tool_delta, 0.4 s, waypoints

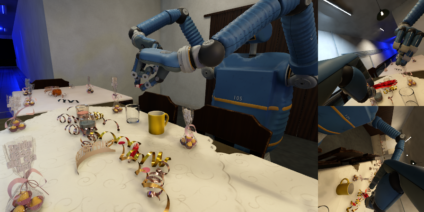R -60 54 922, -20 72 -66, 91 -12 -40, 18, tips 26 44 198, 28 106 200, 11 70 120, -19 65 106. L -76 97 745, -51 75 41, 76 62 -18, 0, tips 26 -57 198, 30 -90 200, 11 -72 101, -19 -69 90. Camera 340, 0 25 97, 100 0 0

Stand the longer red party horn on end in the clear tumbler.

R528470459510499535500t500500500i500500500m500500500r500500500 L504498504500497504500t503485496i502513496m500500500r500500500
